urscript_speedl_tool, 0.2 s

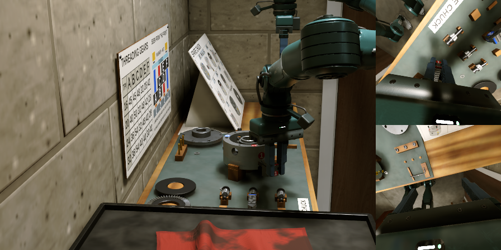R 276 261 1512, 1 100 0, 17 0 99, 110. L 185 442 1072, 1 100 0, -92 0 -39, 16. Base. Camera 505, -1 30 96, 100 3 0

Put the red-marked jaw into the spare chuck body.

speedl(in_tool([0.000, 0.000, 0.000, 0.00, 0.00, 0.00]), a=5) # right
rq_move(0) # right
speedl(in_tool([-0.018, -0.003, 0.054, -0.02, -0.03, 0.04]), a=5) # left
rq_move(255) # left
set_base([0.000, 0.000, 0.00])
